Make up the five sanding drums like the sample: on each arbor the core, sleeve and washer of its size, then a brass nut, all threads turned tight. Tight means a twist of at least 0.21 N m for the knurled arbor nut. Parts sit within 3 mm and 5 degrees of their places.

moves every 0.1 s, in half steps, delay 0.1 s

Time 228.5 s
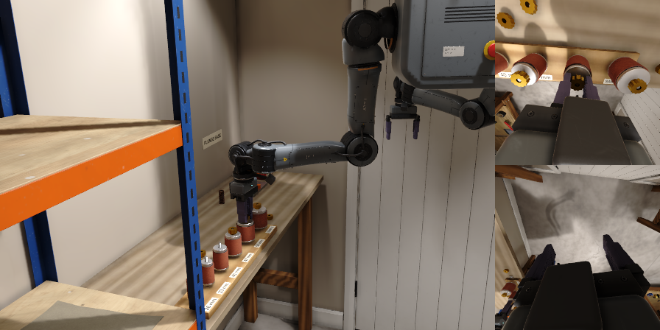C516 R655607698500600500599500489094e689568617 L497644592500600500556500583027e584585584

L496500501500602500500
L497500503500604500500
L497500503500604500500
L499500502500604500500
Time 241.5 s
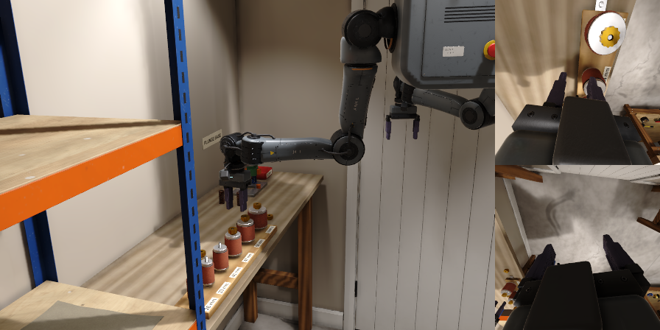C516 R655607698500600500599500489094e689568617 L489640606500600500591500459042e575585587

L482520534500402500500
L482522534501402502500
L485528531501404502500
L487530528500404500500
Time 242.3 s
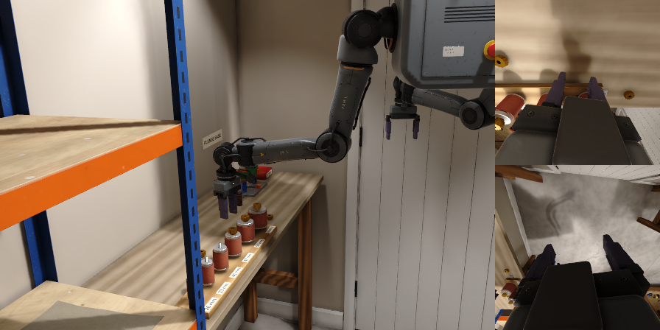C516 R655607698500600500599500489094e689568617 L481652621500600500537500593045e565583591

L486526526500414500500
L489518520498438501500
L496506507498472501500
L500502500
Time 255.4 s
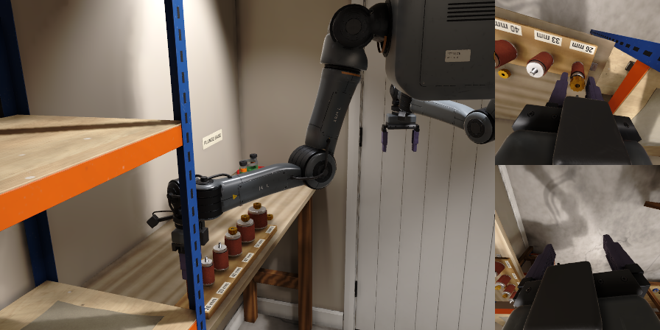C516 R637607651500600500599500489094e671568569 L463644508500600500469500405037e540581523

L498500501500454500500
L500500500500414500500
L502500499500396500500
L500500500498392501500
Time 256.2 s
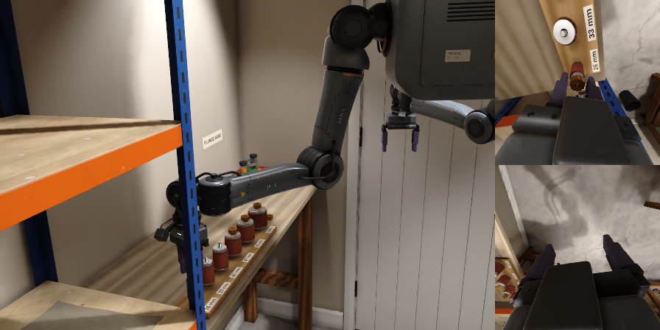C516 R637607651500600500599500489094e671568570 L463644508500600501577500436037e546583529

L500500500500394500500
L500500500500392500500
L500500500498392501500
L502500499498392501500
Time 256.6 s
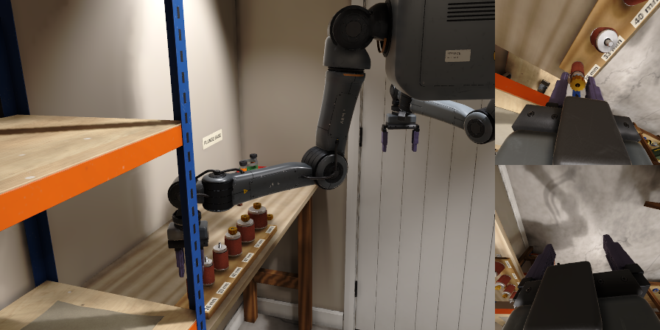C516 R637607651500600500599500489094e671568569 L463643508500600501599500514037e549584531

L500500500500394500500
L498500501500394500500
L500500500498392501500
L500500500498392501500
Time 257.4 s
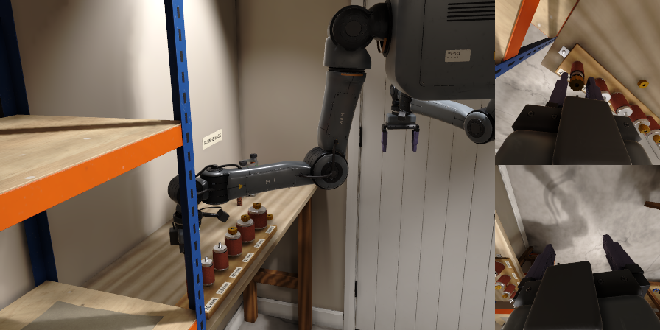C516 R637607651500600500599500489094e671568570 L463643508500600500476500597037e549584531

L499500498500392500500
L500500500500392500500
L498500501500394500500
L500500500499394498500
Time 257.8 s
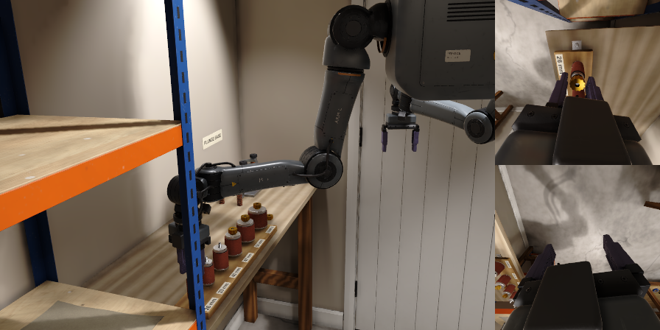C516 R637607651500600500599500489094e671568569 L463643508499600500408500538037e544583531

L499500498499392498500
L500500500500392500500
L501500502500394500500e486496504
L500500500500392500500e498500499
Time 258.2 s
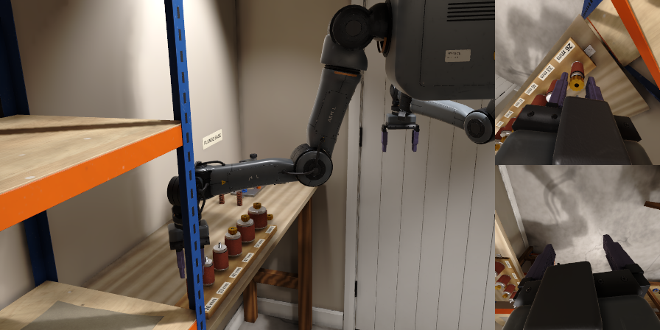C516 R637607651500600500599500489094e671568570 L463643508500600500406500467037e540581531

L501500498500392500500e498500499
L500498500500392500500e498500499
L498498501500392500500e501500498
L500500500500392500500e504500499
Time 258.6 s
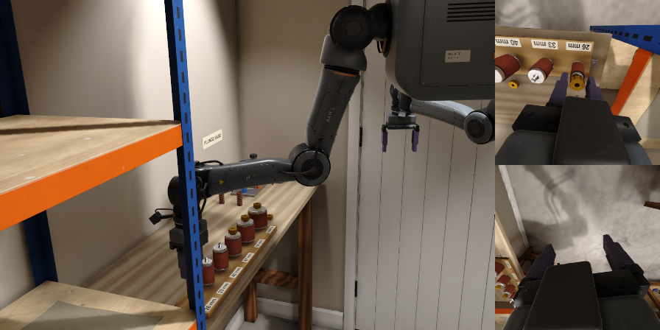C516 R637607651500600500599500489094e671568570 L463643508500600500461500408037e539581531

L502500499500392500500e504500499
L500500500500392500500e498498501
L500500500500392500500e490496503
L500500500500400500500e490496503
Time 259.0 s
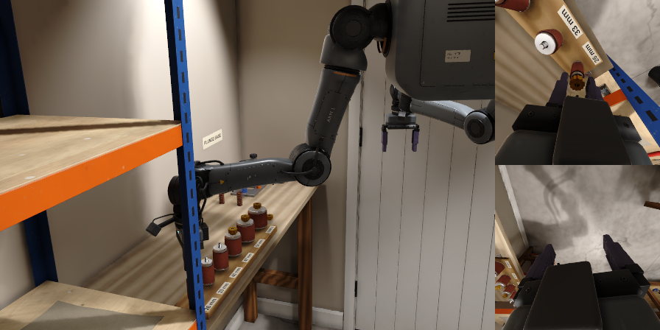C516 R637607651500600500599500489094e671568570 L463643508500600500542500409037e539581531

L498500501499438498500
hold
L500500500500498500500
L502500499500500500478
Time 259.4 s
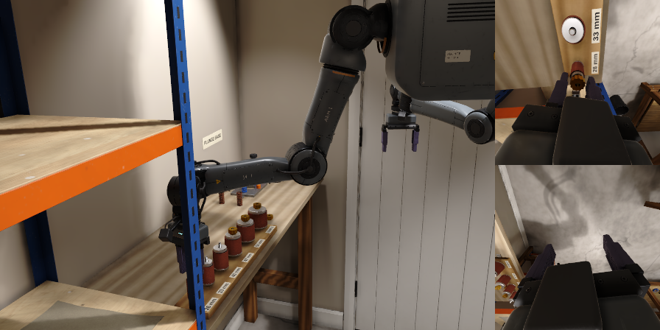C516 R637607651500600500599500489094e671568570 L463643508500600500579500439037e537581531

hold
L500500500
hold
hold
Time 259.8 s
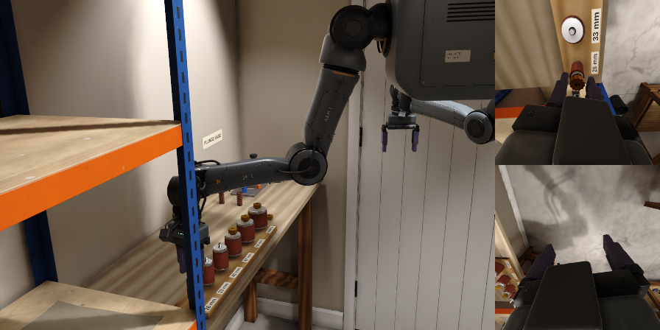C516 R637607651500600500599500489094e671568570 L463643508500600500579500439033e537581531

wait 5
L501500502
hold
hold
L501500502500546500500
L501500502500590500500
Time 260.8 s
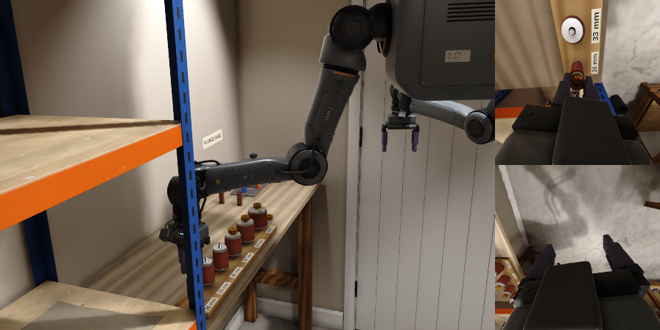C516 R637607651500600500599500489094e671568570 L463643508500600500579500439027e537581531

L501500502500604500500
L501500502500606500500
L501500502502606499500
L501500502502606499500
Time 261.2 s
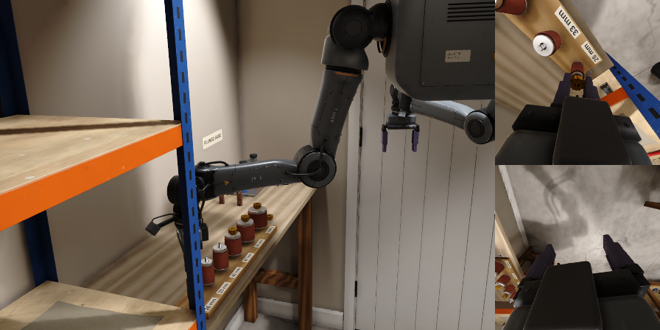C516 R637607651500600500599500489094e671568570 L463643508500600500518500402027e543582530

L501500502500606500500
L501500502500604500500
L501500502502604499500
L501500502502604499500
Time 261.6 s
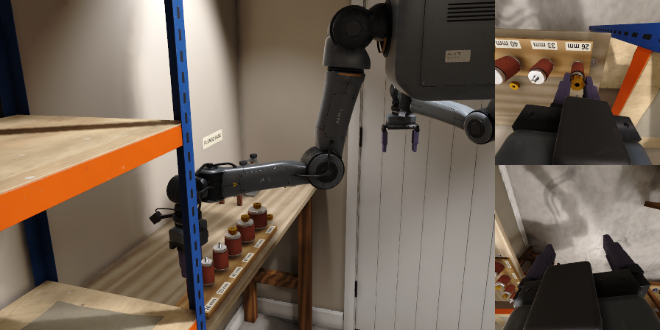C516 R637607651500600500599500489094e671568570 L463643508500600500441500419027e548584530

L501500502500604500500
L501500502500604500500
L501500502502602499500
L501500502500604500500
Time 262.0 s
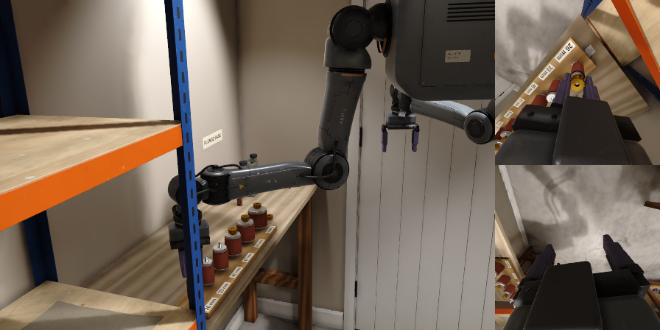C516 R637607651500600500599500489094e671568570 L463643508500600500401500487027e550584531

L501500502500604500500
L501500502499602498500
L501500502500604500500
L501500502502604499500
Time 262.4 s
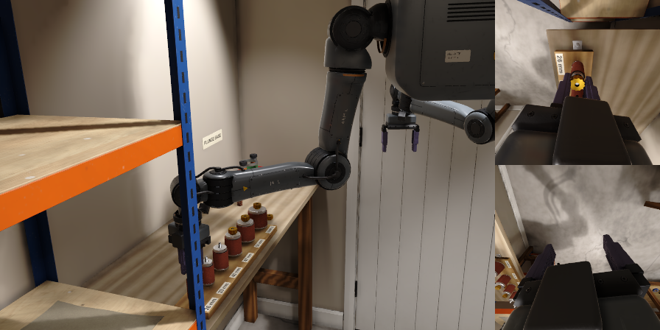C516 R637607651500600500599500489094e671568570 L463643508500600500421500562027e551584531

L501500502499604498500e484496494
L501500502500604500500
L501500502500604500500
L501500502500604500500
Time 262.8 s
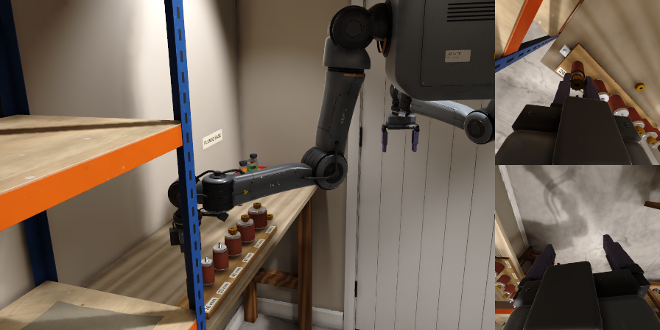C516 R637607651500600500599500489094e671568570 L463643508500600500501500600027e547583530

L501500502500602500500
L501500502500602500500
L501500502500604500500
L501500502500604500500
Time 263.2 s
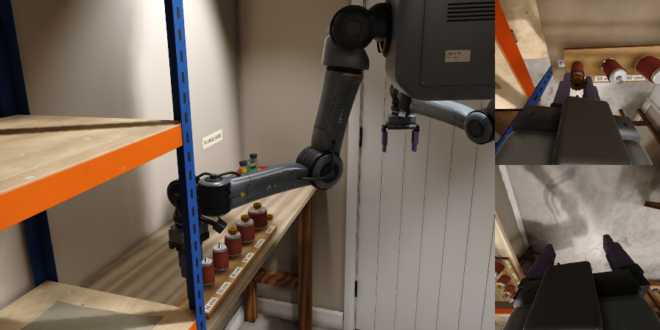C516 R637607651500600500599500489094e671568570 L463643508500600500572500569027e544582527

L501500502500604500500
L501500502500604500500e492496492
L501500502500604500500e499500498
L501500502500604500500e500500500
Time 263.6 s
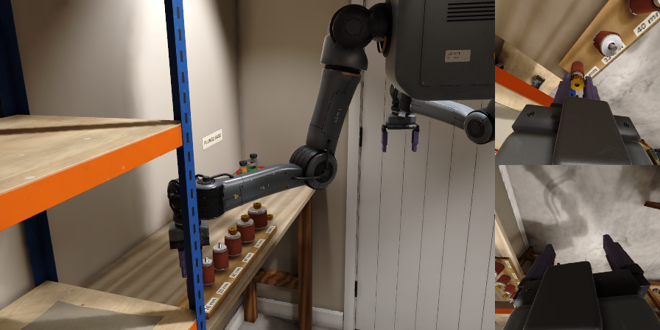C516 R637607651500600500599500489094e671568570 L463643508500600500600500506027e541581525

L501502502500604500500e501502502
L501502502500604500500e501500502
L501502502500604500500e500500500
L501502502500604500500e502500499
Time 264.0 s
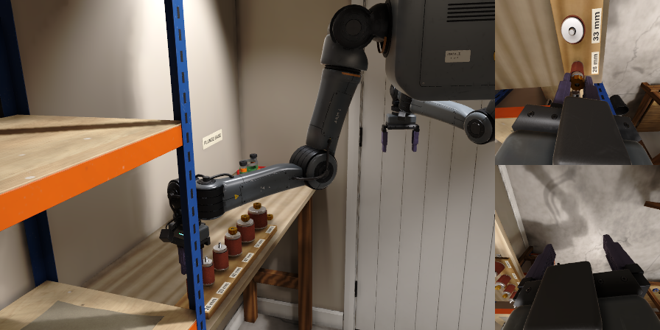C516 R637607651500600500599500489094e671568570 L463643508500600500566500425027e541581525

L501502502500604500500e502500501
L501502502500604500500e500500500
L501502502500604500500e496498493
L501502502500596500500
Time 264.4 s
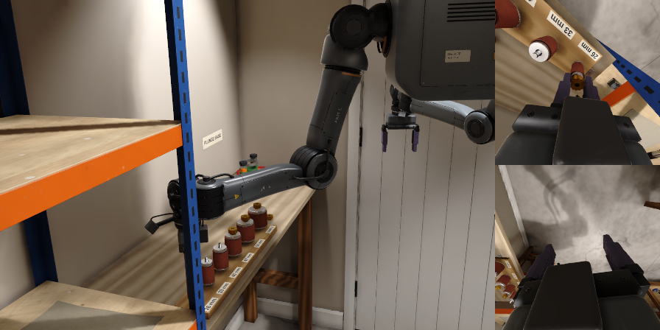C516 R637607651500600500599500489094e671568570 L463643508500600500492500400027e540581524

L501502502500558500500e493496489
L501500502500518500500
L501500502500502500500
hold
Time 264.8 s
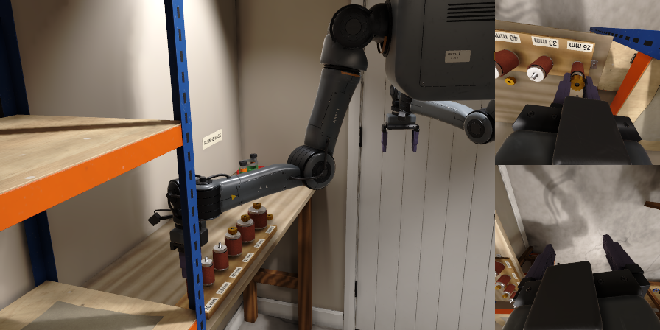C516 R637607651500600500599500489094e671568570 L463643508500600500456500410027e539581523

L501500502500498500510
hold
hold
hold
hold
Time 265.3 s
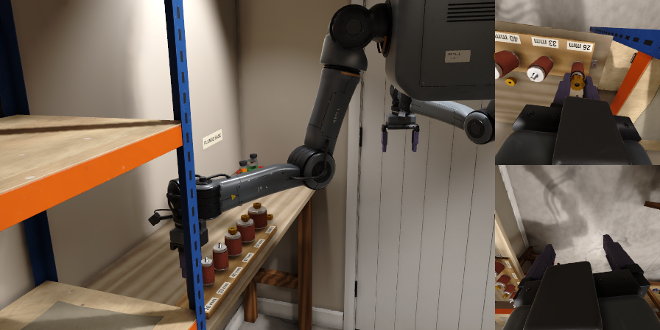C516 R637607651500600500599500489094e671568570 L463643508500600500456500410034e539581523

hold
L499500498500492500500
L499500498500456500500
L500500500500416500500
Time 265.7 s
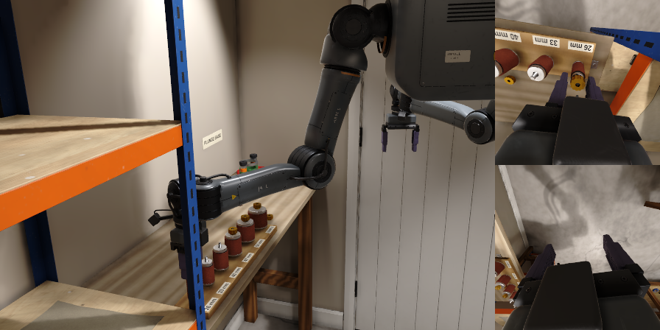C516 R637607651500600500599500489094e671568570 L463643508500600500463500407037e539581523

L502502501500398500500
L502500499500394500500
L500500500498396501500
L498500501498396501500
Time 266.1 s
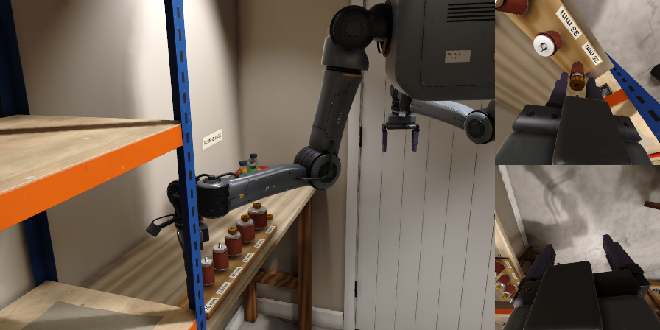C516 R637607651500600500599500489094e671568570 L463644508500600500539500408037e544583528

L500500500500396500500
L500500500500396500500
L500500500500396500500
L500500500498398501500
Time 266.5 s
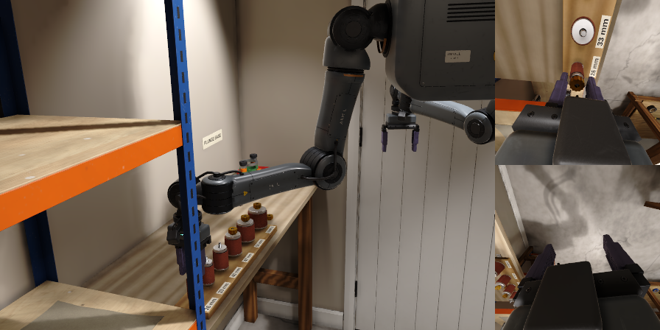C516 R637607651500600500599500489094e671568570 L463644508500600500597500474037e548584530

L500500500498396499500
L500500500500396500500
L499498498500396500500
L500500500500396500500
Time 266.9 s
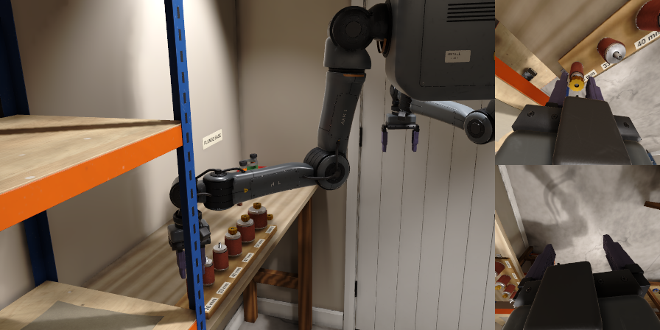C516 R637607651500600500599500489094e671568570 L463644508500600500590500543037e550584531

L500500500498396501500
L500500500500398500500
L499500498500398500500
L500500500500396500500
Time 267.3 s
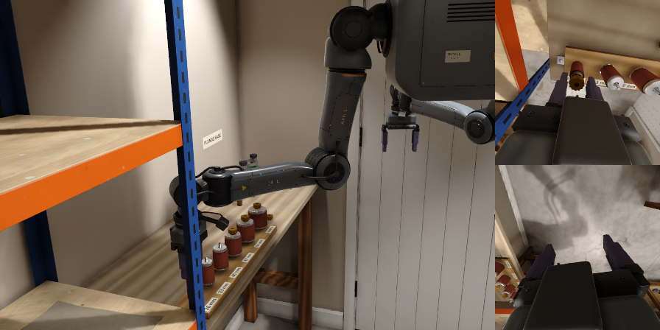C516 R637607651500600500599500489094e671568570 L463643508500600500531500595037e551584531

L500500500499396498500
L500500500499396498500
L498500501498396501500
L500500500500396500500e478494502
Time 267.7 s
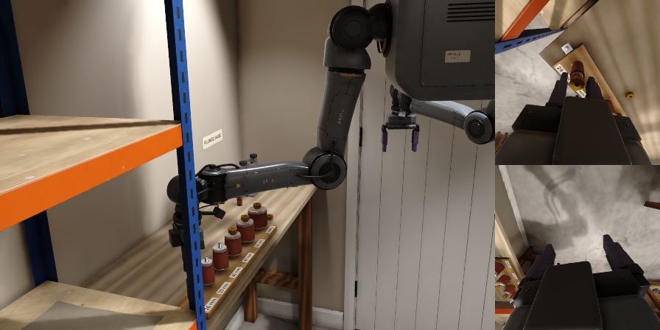C516 R637607651500600500599500489094e671568570 L463643508500600500453500588037e549584530

L500500500500396500500
L498500501500396500500
L502500499500396500500
L500500500499396498500
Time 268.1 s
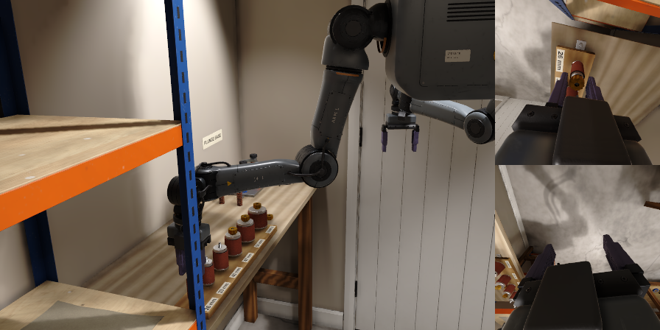C516 R637607651500600500599500489094e671568570 L463644508500600500404500526037e544583531

L500500500499396498500e478494502
L500500500500398500500e488496501
L502502499500398500500e496500501
L500500500500396500500e499500498
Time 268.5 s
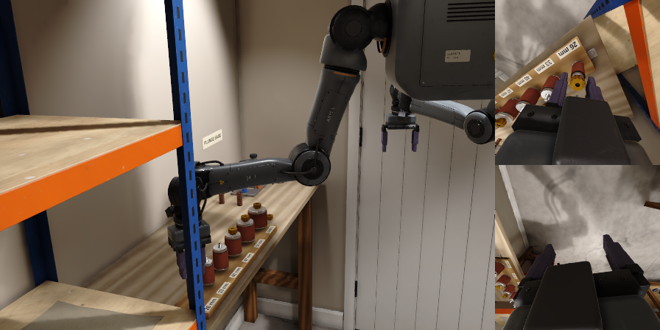C516 R637607651500600500599500489094e671568570 L463644508500600500414500449037e539581532

L498498501500396500500e501498498
L500500500500396500500e500498500
L500500500500394500500e500498500
L500500500500394500500e501500498
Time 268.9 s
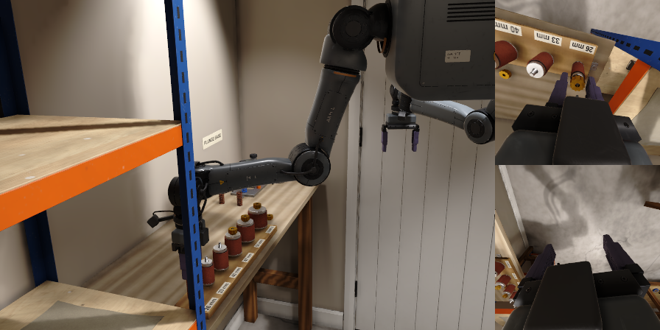C516 R637607651500600500599500489094e671568570 L463644508500600500477500403037e539581532

L500500500499396498500e501500498
L500500500499396498500e498498501
L500500500498394501500e491496505
L500500500498402501500e485496506
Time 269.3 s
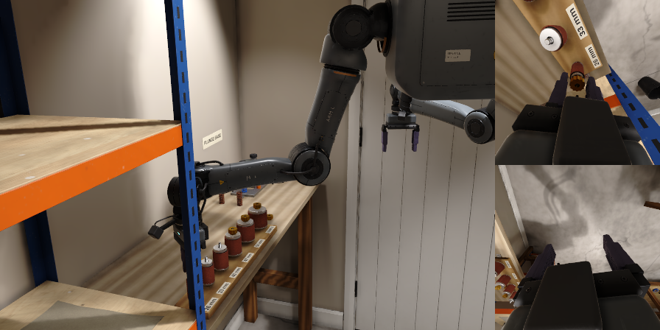C516 R637607651500600500599500489094e671568570 L463644508500600500555500416037e539581532

L500500500500440500500
L500500500
hold
L500500500500500500477
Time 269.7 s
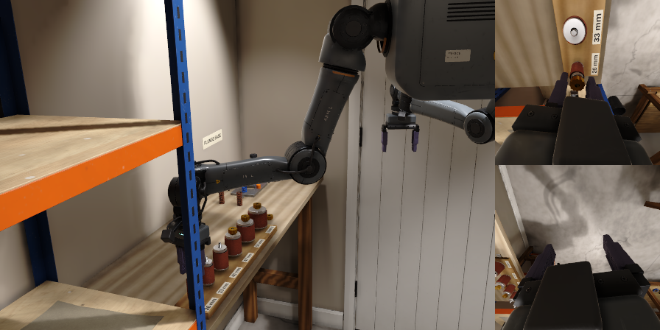C516 R637607651500600500599500489094e671568570 L463644508500600500582500442037e537581533

hold
hold
hold
hold
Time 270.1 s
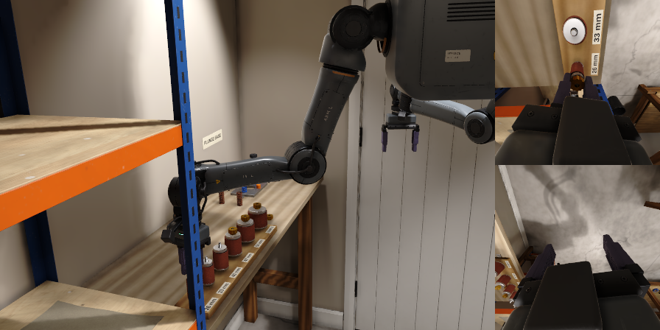C516 R637607651500600500599500489094e671568570 L463644508500600500582500442027e537580533

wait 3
L500500500500546500500
L500500500500592500500
L500500500500606500500
L500500500500606500500
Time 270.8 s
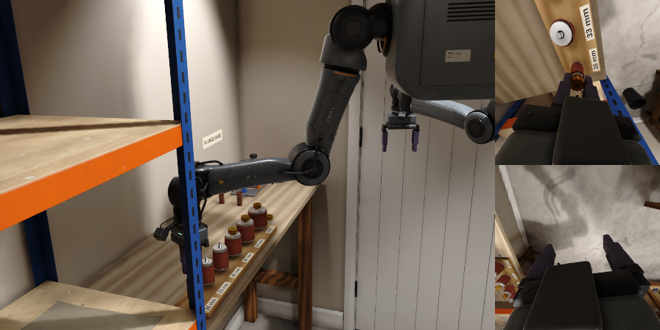C516 R637607651500600500599500489094e671568570 L463644508500600500557500418027e540581532

L501500502500608500500
L501500502500608500500
L501500502500606500500
L501500502500606500500
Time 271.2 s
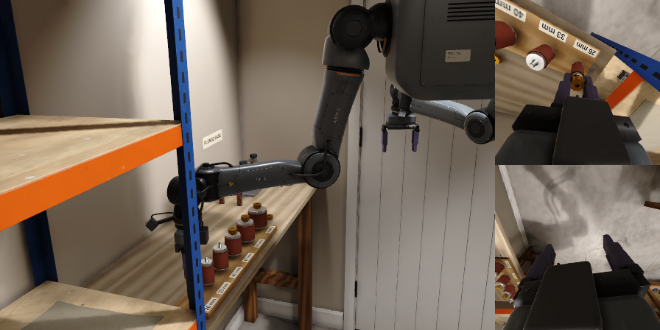C516 R637607651500600500599500489094e671568570 L463644508500600500478500402027e545583531

L501500502500608500500
L501500502500606500500
L501500502500606500500
L501500502500606500500
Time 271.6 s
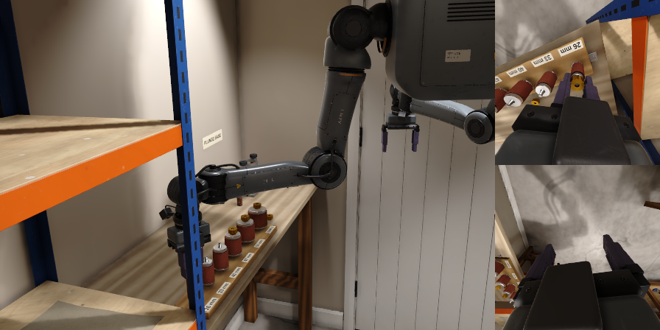C516 R637607651500600500599500489094e671568570 L463644508500600500414500450027e549584531

L501500502500606500500
L501500502500606500500
L501500502500606500500
L501500502500606500500
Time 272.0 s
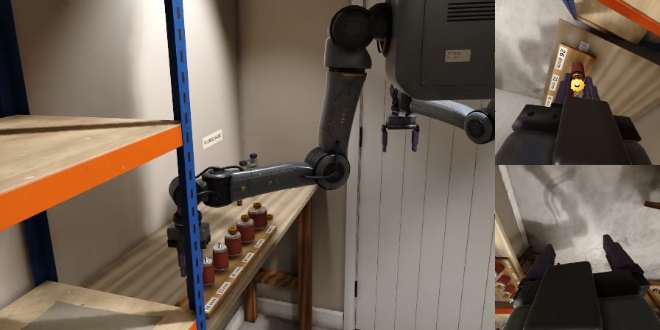C516 R637607651500600500599500489094e671568570 L463644508500600500408500539027e551584531

L501500502500606500500
L501500502500606500500
L501500502500606500500
L501500502500606500500e481496493
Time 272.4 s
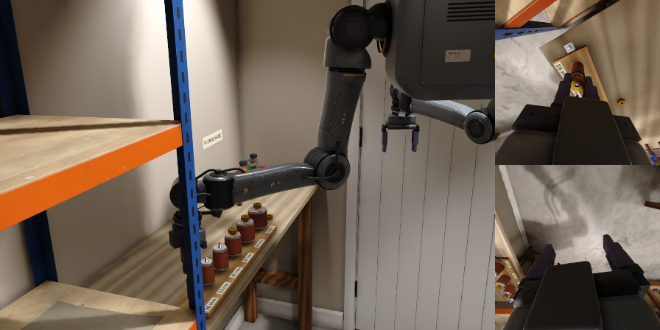C516 R637607651500600500599500489094e671568570 L463644508500600500456500590027e550584530

L501500502500606500500
L501500502499606498500
L501500502499606498500
L501500502500606500500
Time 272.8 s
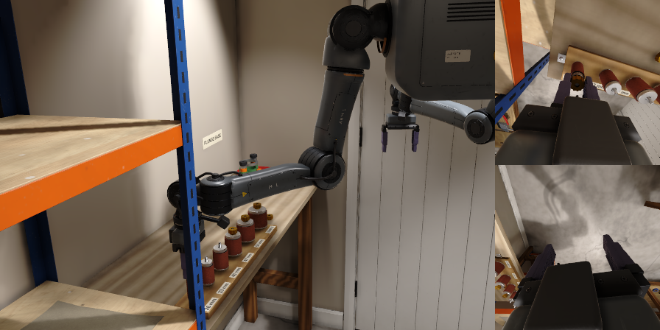C516 R637607651500600500599500489094e671568570 L463644508500600500546500589027e545583528

L501500502500606500500
L501500502500606500500
L501500502500606500500e486494487
L501500502500606500500e495498497
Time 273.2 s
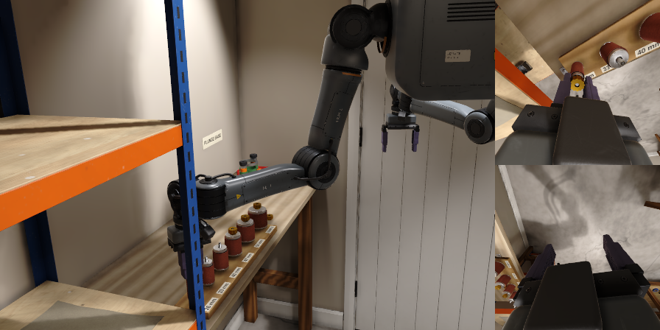C516 R637607651500600500599500489094e671568570 L463644508500600500593500537027e542582525

L501500502500606500500e501500502
L501500502500606500500e498498501
L501500502500606500500e498498499
L501500502500606500500e501500502
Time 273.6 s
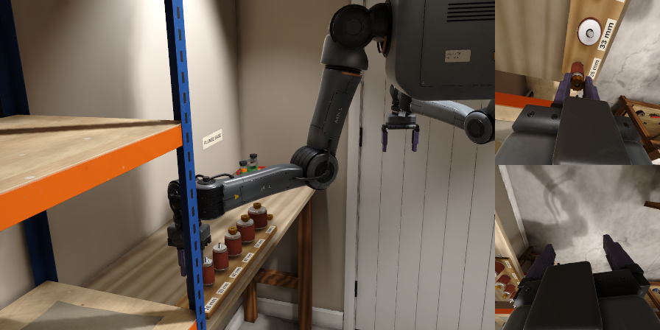C516 R637607651500600500599500489094e671568570 L463644508500600500590500457027e541581524

L501500502500606500500e501500504
L501500502500606500500e501500504
L498500501500608500500e498498499
L498500501500602500500e497498497
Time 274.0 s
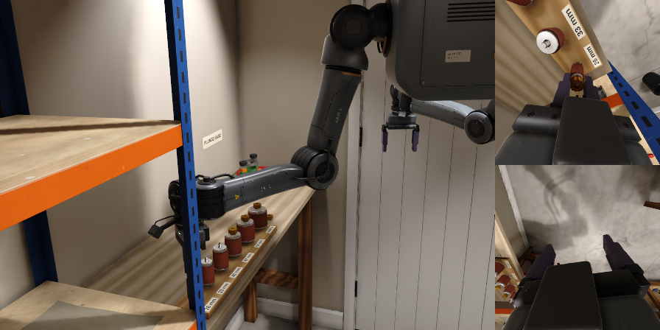C516 R637607651500600500599500489094e671568570 L463644508500600500521500402028e541581524

L498500501500564500500
hold
hold
L499500502500528500500
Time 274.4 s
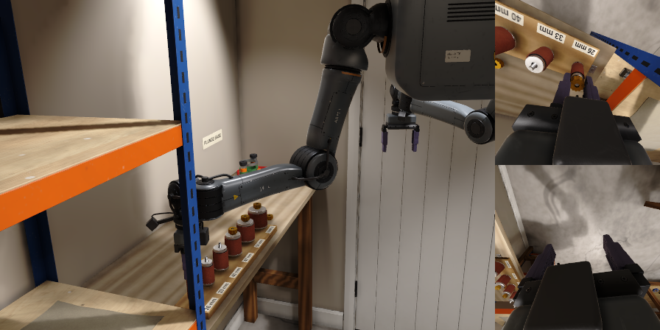C516 R637607651500600500599500489094e671568570 L463644508500600500483500401027e541581523

L499500502500550500500e494496493
L501500502500536500500
L502500501500512500500
hold
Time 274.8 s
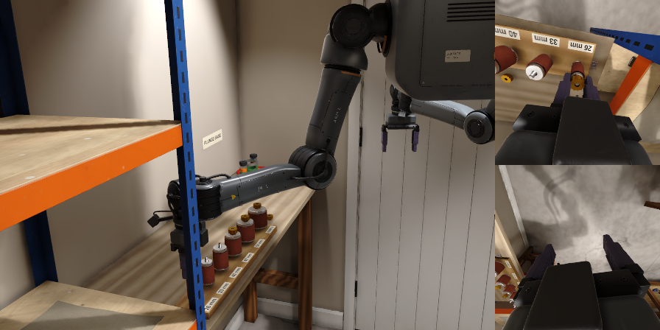C516 R637607651500600500599500489094e671568570 L463644508500600500461500408027e540581522

hold
L502500501499502498515
hold
hold
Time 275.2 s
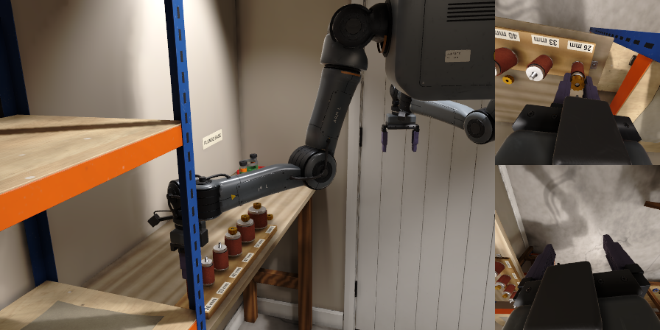C516 R637607651500600500599500489094e671568570 L463644508500600500459500409027e540581522

hold
hold
hold
L498488501500482500500
L498466501501450502500e504508561
